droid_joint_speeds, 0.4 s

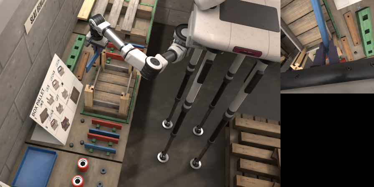R joints -69 107 79 102 71 97 -114, 703 128 304, 0 0 -100, 98 -21 0, 9. Torso joints 683. Base. Camera 413 1268 1583, 0 -59 -81, -98 -17 12

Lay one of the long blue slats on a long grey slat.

[-0.16, -0.04, 0.04, -0.07, 0.05, -0.01, -0.18, 1.00, -0.002, 0.000, 0.000, 0.000]
